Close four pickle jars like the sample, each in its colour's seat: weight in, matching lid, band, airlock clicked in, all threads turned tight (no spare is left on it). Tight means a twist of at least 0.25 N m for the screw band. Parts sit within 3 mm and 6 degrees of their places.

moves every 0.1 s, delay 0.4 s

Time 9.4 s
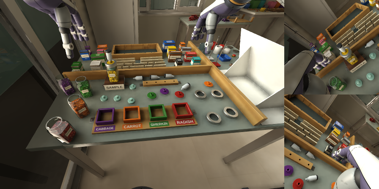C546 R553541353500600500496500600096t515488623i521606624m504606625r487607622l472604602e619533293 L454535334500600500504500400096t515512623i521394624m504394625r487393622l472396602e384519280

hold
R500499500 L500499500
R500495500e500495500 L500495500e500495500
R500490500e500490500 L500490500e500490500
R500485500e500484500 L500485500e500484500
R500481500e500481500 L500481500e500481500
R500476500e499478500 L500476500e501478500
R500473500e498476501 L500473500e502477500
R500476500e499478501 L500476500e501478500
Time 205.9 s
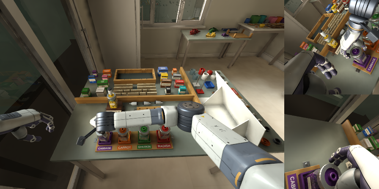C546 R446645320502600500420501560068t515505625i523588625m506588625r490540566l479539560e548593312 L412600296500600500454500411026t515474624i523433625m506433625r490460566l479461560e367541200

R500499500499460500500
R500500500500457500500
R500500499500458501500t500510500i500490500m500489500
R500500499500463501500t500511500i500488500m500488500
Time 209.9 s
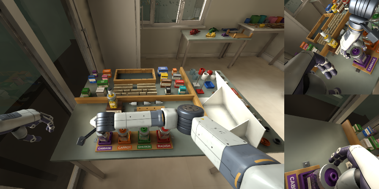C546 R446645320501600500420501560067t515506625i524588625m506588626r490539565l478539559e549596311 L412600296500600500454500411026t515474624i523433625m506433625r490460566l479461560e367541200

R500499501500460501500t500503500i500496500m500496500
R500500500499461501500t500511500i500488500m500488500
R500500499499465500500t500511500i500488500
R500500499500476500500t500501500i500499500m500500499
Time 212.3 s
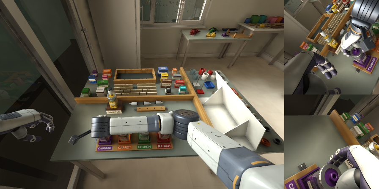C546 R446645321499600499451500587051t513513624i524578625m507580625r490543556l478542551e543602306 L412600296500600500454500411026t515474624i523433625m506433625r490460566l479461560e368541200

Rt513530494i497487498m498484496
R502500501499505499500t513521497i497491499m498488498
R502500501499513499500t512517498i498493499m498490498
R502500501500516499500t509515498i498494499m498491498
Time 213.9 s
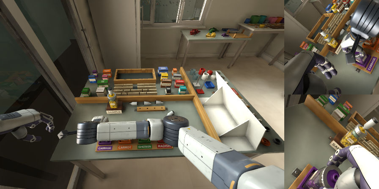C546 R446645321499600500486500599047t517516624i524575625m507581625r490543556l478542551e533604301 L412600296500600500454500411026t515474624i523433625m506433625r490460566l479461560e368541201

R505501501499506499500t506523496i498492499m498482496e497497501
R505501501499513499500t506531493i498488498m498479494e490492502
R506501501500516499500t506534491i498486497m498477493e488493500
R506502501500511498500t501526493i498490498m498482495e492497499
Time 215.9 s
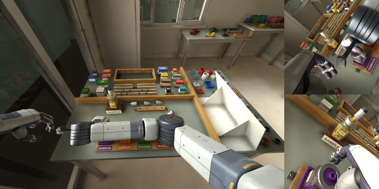C546 R447645321500600500505500600074t516502624i524591625m507592625r490541561l478540555e529602301 L412600296500600500454500411026t515474624i523433625m506433625r490460566l479461560e367541200

R501500500500459500500
R500500499500458501500r500501501
R500501499500464501500r500501501e526486513
R500500500500471501500r500501501
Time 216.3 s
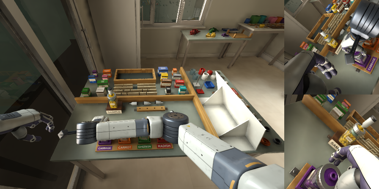C546 R446645321501600500479501598070t515505624i524589625m506589625r490539564l478539558e535601304 L412600296500600500454500411026t515474624i523433625m506433625r490460566l479461560e368541201

R500500501500483500500
R500500500499493500500
hold
hold
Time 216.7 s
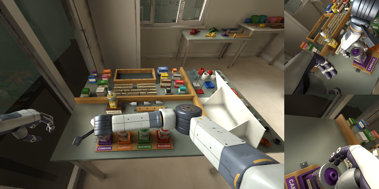C546 R446646320501600500431500572069t515505624i524589625m506589625r490540565l478539559e547596310 L412600296500600500454500411026t515474624i523433625m506433625r490460566l479461560e367541200

Rt500506500i500495500m500495500
R501500501t500513500i500488500m500488500
Ri500488500m500488500
R500499500500502500500t500505500i500498500m500498500l501500500
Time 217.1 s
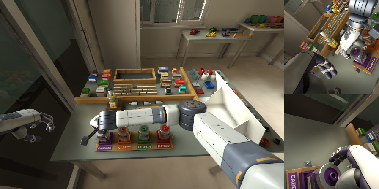C546 R447645321501600500421501561069t515505624i524589625m506589625r490540566l478539559e549593312 L412600296500600500454500411026t515474624i523433625m506433625r490460566l479461560e367541201

R500500500500510500500t501520497i499493499m500493498r500500498l501500498
R500500500500520500500t503537490i498484497m499485495r500500497
R500500500500525500500t504544486i498479496m499479493l501500497
R500499500500525500500t506542487r500500497
R501499501501517500500t510544485i497476495m499474492r500500497l501500498
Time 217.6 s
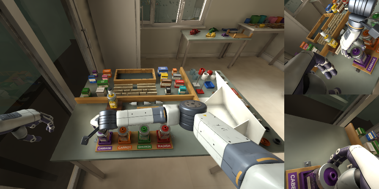C546 R447645321501600500421501562054t515512624i524580625m506581626r490540566l478539559e549593312 L412600296500600500454500411026t515474624i523433625m506433625r490460566l479461560e367541200

Rt514543485i497478495l500500498
Rt517539488i497481496m498478494r500500497l500500498
Rt518533492i497485498m498481496l500500498
R502499502t519527494i496488498m497484496r500501497l500501498
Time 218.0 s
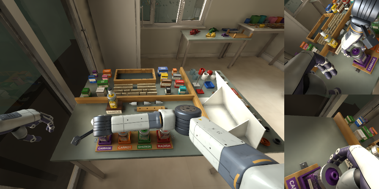C546 R447645320500600499442501582050t507516624i525579625m507582625r490540563l479540557e545598309 L412600296500600500454500411026t515474624i523433625m506433625r490460566l479461560e368541201

Rt518522496i496490498m497486497l500501498
Rt515519497i496491499m497488498l500501498
R501500502500497500500t513518497i496491499m499487498r500501499
R501500501500490500500t513525495i496488498m500485497l500501499e507493506
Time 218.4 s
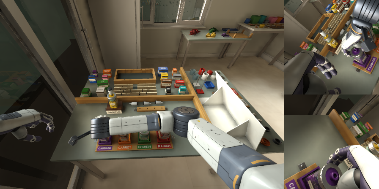C546 R447645320500600500447500584050t507516624i526578625m508583625r490540559l479540554e544598308 L412600296500600500454500411026t515474624i523433625m506433625r490460566l479461560e368541201

R501500500500484500500t511534491i497483497m500482495r499501499
R500500500500482500500t509543486i497478496m500478494r499501499
R499499500500485500500t502523496i498489499m500489498
R499499499500489500500t495499500i501500500m501501500r501500501
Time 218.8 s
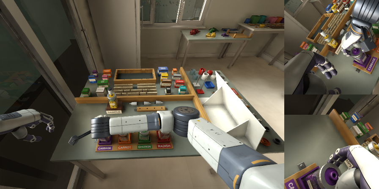C546 R447645321500600500445500583052t514514624i525580625m505581625r490541557l478541552e544598309 L412600296500600500454500411026t515474624i523433625m506433625r490460566l479461560e368541201

R499499498499494500500t493497500i501502500m501504500r501499501
Rt495496500i500504500m501506500
R500499500500500500500t497490500i499510500m501510500r500499502l500499502
Ri499508500r500499504l500499503
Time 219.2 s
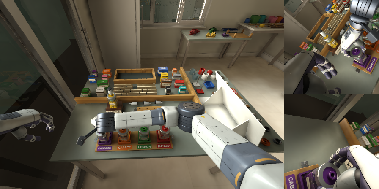C546 R447645321500600500427500568050t523514624i524580625m504579625r490542556l478542551e548594311 L412600296500600500454500411026t515474624i523433625m506433625r490460566l479461560e367541200

Rt499495500i500504500m501503500
Rl501498505
Rt499501500r499501504l501499504
R501498501t499499500i500502500m500502500r499500504l501499504
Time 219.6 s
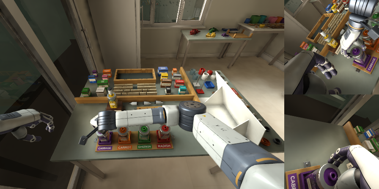C546 R447645321500600500423500564062t517509625i524585626m506586625r491541558l478541552e549594312 L412600296500600500454500411026t515474624i523433625m506433625r490460566l479461560e368541201

R505490506501498499500m500502500r500500504l500500502
R511481513502496499500r500500502l500500502
R522480524503494498500l500500501
R531486533504492497500
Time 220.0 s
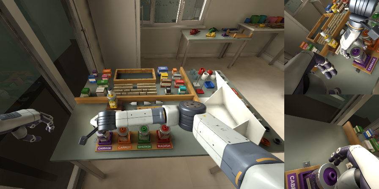C546 R447645321500600500424500565071t516504625i524589626m506589625r491540562l479539557e549594312 L412600296500600500454500411026t515474624i523433625m506433625r490460566l479461560e367541200

R537493539505490496500e534478509
R538497541506490497500
R538501541506490497500
R537504540506490497500
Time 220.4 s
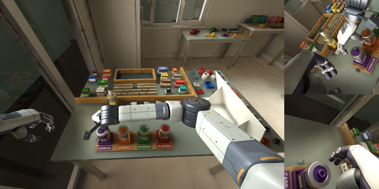C546 R453638328503600503420500560074t515503625i524591626m506591625r490540566l479539560e557588315 L412600296500600500454500411026t515474624i523433625m506433625r490460566l479461560e368541201

R537506540506490497500
R537508540506490497500
R538510540506490498500
R538511540506490498500e520490498
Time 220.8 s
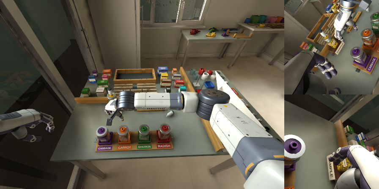C546 R466638342506599511413499549074t515503625i524591626m506591625r490541566l479539560e567582317 L412600296500600500454500411026t515474624i523433625m506433625r490460566l479461560e367541200

R537513540507490498500
R536514539507490498500
R536517538507490499500
R536519538507490499500
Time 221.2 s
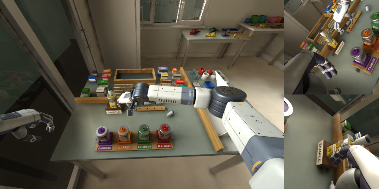C546 R481640359507598520407499536074t515502625i524591626m506591625r490541566l479539560e578579316 L412600296500600500454500411026t515474624i523433625m506433625r490460566l479461560e367541200

R535522537507490499500
R531524533507490499500
R524523525506492499500
R516519517504494499500
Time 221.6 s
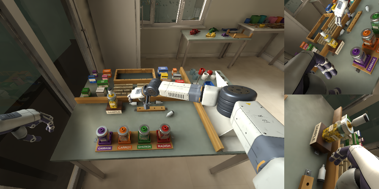C546 R496646375506595530403499523074t515502625i524591626m506591625r490541566l479539560e583577315 L412600296500600500454500411026t515474624i523433625m506433625r490460566l479461560e367541200

R509511510
R503505503501498500500
hold
hold
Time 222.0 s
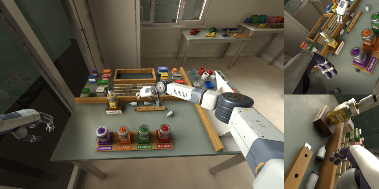C546 R508655389502592538401498511074t515502625i524591626m506591625r490541566l479539560e583584312 L412600296500600500454500411026t515474624i523433625m506433625r490460566l479461560e367541200

hold
R501513501500501500500
R501525501501501500500
R501532500
